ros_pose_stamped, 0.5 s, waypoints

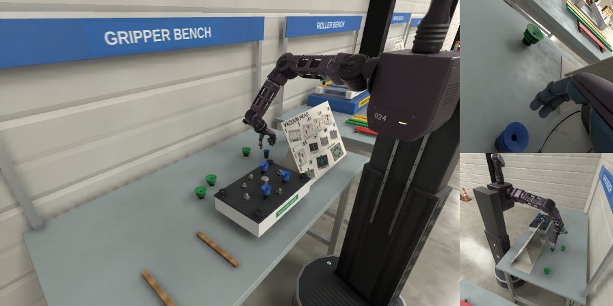R 116 -548 73, 0 0 -100, -100 -1 0, 53, tips 13 7 104, 20 72 105, 5 72 105, -8 34 55, -18 33 50. Base. Camera 847 323 635, -45 -76 -47, -85 52 -3
pose: {position: {x: 0.1159, y: -0.5481, z: 0.0729}, orientation: {x: -0.709, y: 0.705, z: 0.000, w: 0.001}}
gripper: {position: 0.0530}
thumb: {thumb_x: 0.0128, thumb_y: 0.0066, thumb_z: 0.1041}
index: {index_x: 0.0203, index_y: 0.0720, index_z: 0.1051}
middle: {middle_x: 0.0049, middle_y: 0.0724, middle_z: 0.1054}
ring: {ring_x: -0.0080, ring_y: 0.0341, ring_z: 0.0554}
little: {little_x: -0.0180, little_y: 0.0330, little_z: 0.0498}
base: {forward: 0.0000, left: 0.0000, turn_left: 0.000}

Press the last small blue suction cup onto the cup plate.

pose: {position: {x: 0.1128, y: -0.5467, z: 0.0384}, orientation: {x: -0.710, y: 0.704, z: 0.000, w: 0.001}}
gripper: {position: 0.0394}
thumb: {thumb_x: 0.0128, thumb_y: 0.0148, thumb_z: 0.1041}
index: {index_x: 0.0203, index_y: 0.0644, index_z: 0.1051}
middle: {middle_x: 0.0049, middle_y: 0.0654, middle_z: 0.1055}
ring: {ring_x: -0.0080, ring_y: 0.0342, ring_z: 0.0554}
little: {little_x: -0.0177, little_y: 0.0328, little_z: 0.0494}
